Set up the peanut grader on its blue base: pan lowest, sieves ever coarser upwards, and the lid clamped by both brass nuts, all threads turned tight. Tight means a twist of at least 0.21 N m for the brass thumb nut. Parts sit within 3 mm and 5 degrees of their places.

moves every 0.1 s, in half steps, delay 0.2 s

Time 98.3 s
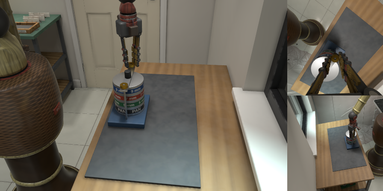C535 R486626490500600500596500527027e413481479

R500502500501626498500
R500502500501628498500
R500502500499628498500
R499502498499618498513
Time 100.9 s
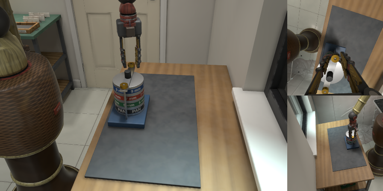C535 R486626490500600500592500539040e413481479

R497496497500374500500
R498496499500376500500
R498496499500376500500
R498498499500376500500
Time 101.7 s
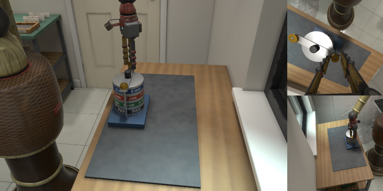C535 R486626490500600500445500583040e413481479

R498498499500376500500
R498496499500376500500
R498496499500374500500
R498496499499374498500
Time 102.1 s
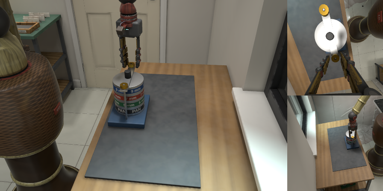C535 R486626490500600500400500510040e413481479

R498498499500376500500
R498496499500376500460
R498496499500376500500
R498496499502382499500
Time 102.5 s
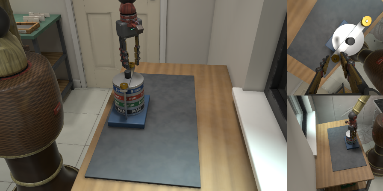C535 R486626490500600500429500429040e413481479

R496498499500424500500
R498496499500470500500
hold
R498496499500508500500
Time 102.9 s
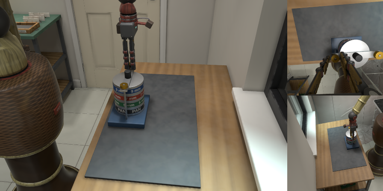C535 R486626490500600500488500401034e413481479

R498496499500550500500
R498496499502594499500
R498496499502620499500
R498496499500626500500
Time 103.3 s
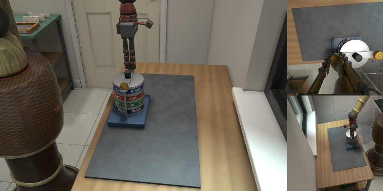C535 R486626490500600500467500406027e413481479

R498496499500626500500
R498496499500626500500
R498496499500626500500
R498496499500626500500
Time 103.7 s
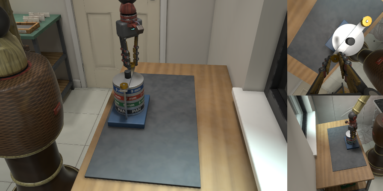C535 R486626490500600500406500465027e413481479

R498496499500626500500
R498496499500626500500
R498496501500626500500
R498496501500626500500
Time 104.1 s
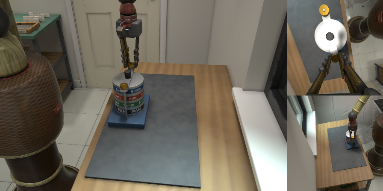C535 R486626490500600500414500551027e413481479

R498496501501626498500
R498496501501626498500
R498496501500626500500
R500496500500626500500
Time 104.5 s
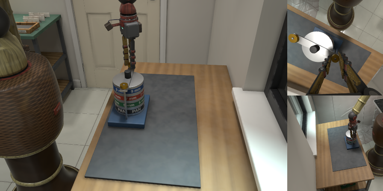C535 R486626489500600500485500599027e413481479

R500496500500626500500
R500496500501626498500
R500496500499626498500
R500496500499626498500
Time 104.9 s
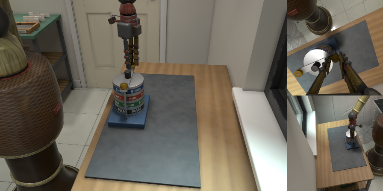C535 R486626490500600500568500574027e413481479

R500496500502626499500
R499496498502626499500
R499496498499626498500
R499496498499626498500
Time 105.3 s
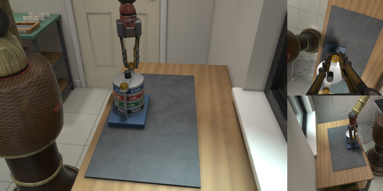C535 R486626490500600500600500494027e413481479

R499496498500626500500
R499496498502618499513
R498496499499572498500
R498496499499524498500
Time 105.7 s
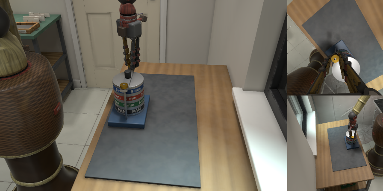C535 R486626490500600500558500419027e413481479

R498496499500498500500
hold
R498496499
hold
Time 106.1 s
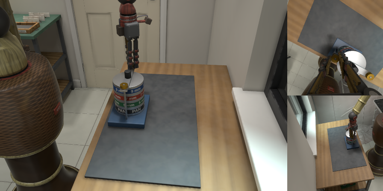C535 R486626490500600500541500409033e413481479

hold
hold
R498498499500452500500
R497498497500402500500
R497496497500376500500
